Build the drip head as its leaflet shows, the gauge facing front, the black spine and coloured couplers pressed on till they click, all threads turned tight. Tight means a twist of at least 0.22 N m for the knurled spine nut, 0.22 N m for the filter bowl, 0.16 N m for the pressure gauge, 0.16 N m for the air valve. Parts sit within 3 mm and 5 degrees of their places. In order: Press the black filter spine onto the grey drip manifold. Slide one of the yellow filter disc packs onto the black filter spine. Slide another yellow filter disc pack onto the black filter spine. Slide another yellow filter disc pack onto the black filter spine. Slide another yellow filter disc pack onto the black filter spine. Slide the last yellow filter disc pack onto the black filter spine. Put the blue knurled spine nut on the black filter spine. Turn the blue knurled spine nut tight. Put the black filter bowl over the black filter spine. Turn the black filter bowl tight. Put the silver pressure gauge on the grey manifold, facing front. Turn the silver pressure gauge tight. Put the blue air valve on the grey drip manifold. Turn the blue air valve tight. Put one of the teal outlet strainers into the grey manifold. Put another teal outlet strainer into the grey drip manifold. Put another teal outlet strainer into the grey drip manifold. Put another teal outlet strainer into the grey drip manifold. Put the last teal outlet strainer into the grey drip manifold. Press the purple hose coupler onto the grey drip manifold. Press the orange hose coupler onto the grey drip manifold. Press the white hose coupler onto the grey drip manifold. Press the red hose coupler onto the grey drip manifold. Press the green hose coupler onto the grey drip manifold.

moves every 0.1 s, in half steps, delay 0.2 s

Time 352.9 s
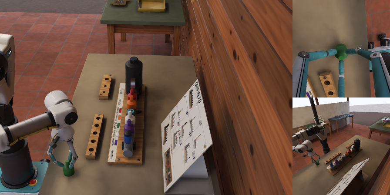C535 R420749486500600500426500567028t500479699i518510700m482510699e352674428

R499498503
Rt500502500i497499500m502498500
Rt500508500i495498500m507496500
R499498503500502500500t500510500i495497500m504498500
Rt500505500i495497500m504498500
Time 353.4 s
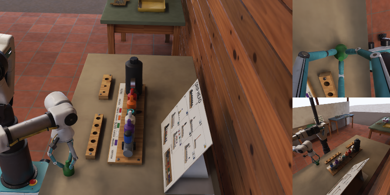C535 R420749486500600500426500568019t500484699i514508700m486508700e352674428

R499498503500504500500i499499500m501500500
Rt500508497i488493496m513492496
R498492501499504498500t500518493i477487490m524486490
R498468501t500524490i469483484m531482484
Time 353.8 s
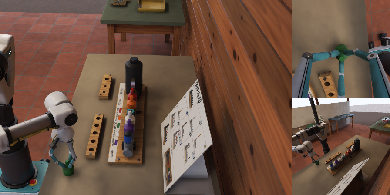C535 R420749486500600500428500569013t500488699i511506700m488507699e353674428

R499438503t500522491i471484485m530484485
R501400508m529484485
R507372512t500520492e520474502
R515356522499498503500m530483485
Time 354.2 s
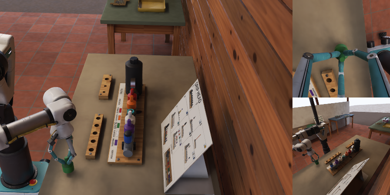C535 R420740487501600500428501570009t500491698i510505699m490506699e353673428

R524354533
R539366553
R555384571500498500500
R571412590
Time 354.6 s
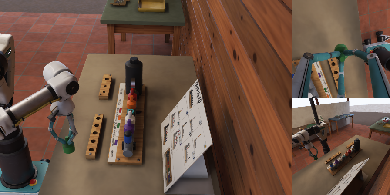C535 R424715492500600500428500569009t500491698i510505699m490506699e364667432

R583438604e621456565
R592466614e621464576
R596484619e614466583
R594496619i470484485m530484485e605472589
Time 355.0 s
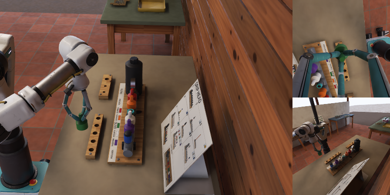C535 R439703509500600500427500569009t500491698i510505699m490506699e387658443

R593498618e591462592
R593498618501498497500e586464599
R595500617
R595510617
